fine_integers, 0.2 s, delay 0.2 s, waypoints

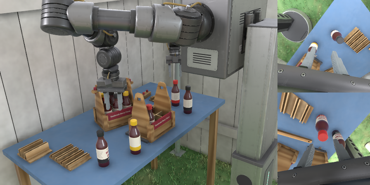R 501 -339 206, -16 20 -97, -79 -62 0, 52. L 359 321 281, -1 0 -100, 89 45 -1, 42. Base. Camera -395 1000 741, 62 -69 -37, -76 -65 -5
50051,-33865,20597,-27028,13199,3587,5170,35908,32066,28107,-16405,-26721,69,4190,0,0,0

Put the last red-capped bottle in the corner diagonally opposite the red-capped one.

50051,-33865,17597,-27030,13247,3504,5169,35939,31938,28136,-16529,-26643,-15,4190,-17,0,-1
